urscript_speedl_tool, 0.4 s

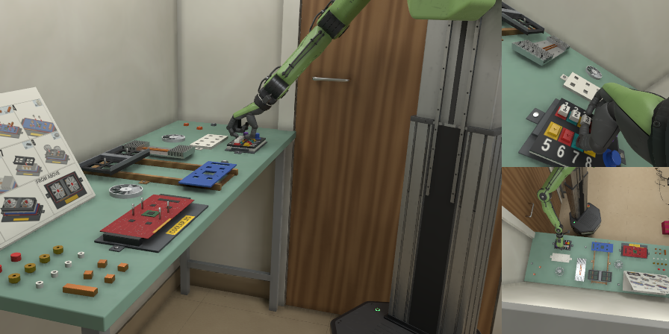R -21 427 1800, -6 100 -4, -93 -4 36, 11, tips 17 29 106, 17 65 108, 6 43 73, -10 40 65. Base. Camera 454, 1 28 96, 100 -3 0

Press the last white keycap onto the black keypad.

speedl(in_tool([0.001, 0.002, -0.026, 0.00, 0.00, 0.00]), a=5)
rq_move(241)
set_thumb([0.003, 0.013, 0.000])
set_index([0.004, -0.013, -0.002])
set_middle([0.000, 0.000, 0.003])
set_ring([0.000, 0.000, 0.000])
set_base([0.000, 0.000, 0.000])
